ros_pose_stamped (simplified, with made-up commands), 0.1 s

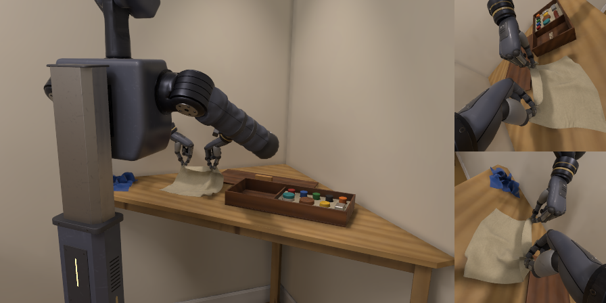R 564 -55 93, 0 0 -100, 25 97 0, 0, tips 15 40 123, 17 55 124, 7 45 63, -10 43 56, -22 42 51. L 569 85 93, -1 0 -100, -36 93 0, 0, tips 15 -40 123, 17 -54 124, 6 -45 63, -10 -43 56, -22 -42 51. Base. Camera -895 -743 550, 89 38 -24, 40 -92 1
right_pose: {position: {x: 0.5642, y: -0.0547, z: 0.0934}, orientation: {x: -0.125, y: -0.992, z: -0.001, w: 0.001}}
right_gripper: {position: 0.0000}
right_thumb: {thumb_x: 0.0146, thumb_y: 0.0402, thumb_z: 0.1227}
right_index: {index_x: 0.0165, index_y: 0.0548, index_z: 0.1244}
right_middle: {middle_x: 0.0067, middle_y: 0.0451, middle_z: 0.0629}
right_ring: {ring_x: -0.0104, ring_y: 0.0431, ring_z: 0.0557}
right_little: {little_x: -0.0220, little_y: 0.0420, little_z: 0.0507}
left_pose: {position: {x: 0.5686, y: 0.0846, z: 0.0926}, orientation: {x: 0.183, y: -0.983, z: -0.001, w: 0.003}}
left_gripper: {position: 0.0000}
left_thumb: {thumb_x: 0.0152, thumb_y: -0.0405, thumb_z: 0.1229}
left_index: {index_x: 0.0166, index_y: -0.0540, index_z: 0.1239}
left_middle: {middle_x: 0.0065, middle_y: -0.0448, middle_z: 0.0629}
left_ring: {ring_x: -0.0101, ring_y: -0.0431, ring_z: 0.0559}
left_little: {little_x: -0.0218, little_y: -0.0419, little_z: 0.0511}
base: {forward: 0.0000, left: 0.0000, turn_left: 0.000}

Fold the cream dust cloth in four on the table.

right_pose: {position: {x: 0.5641, y: -0.0544, z: 0.0924}, orientation: {x: -0.125, y: -0.992, z: -0.001, w: 0.000}}
right_thumb: {thumb_x: 0.0173, thumb_y: 0.0569, thumb_z: 0.1159}
right_index: {index_x: 0.0194, index_y: 0.0386, index_z: 0.1169}
right_middle: {middle_x: 0.0067, middle_y: 0.0451, middle_z: 0.0628}
right_ring: {ring_x: -0.0106, ring_y: 0.0434, ring_z: 0.0556}
right_little: {little_x: -0.0216, little_y: 0.0419, little_z: 0.0506}
left_pose: {position: {x: 0.5696, y: 0.0846, z: 0.0921}, orientation: {x: 0.183, y: -0.983, z: -0.001, w: 0.002}}
left_gripper: {position: 0.0002}
left_thumb: {thumb_x: 0.0172, thumb_y: -0.0573, thumb_z: 0.1158}
left_index: {index_x: 0.0191, index_y: -0.0381, index_z: 0.1169}
left_middle: {middle_x: 0.0065, middle_y: -0.0449, middle_z: 0.0630}
left_ring: {ring_x: -0.0103, ring_y: -0.0434, ring_z: 0.0557}
left_little: {little_x: -0.0212, little_y: -0.0411, little_z: 0.0516}
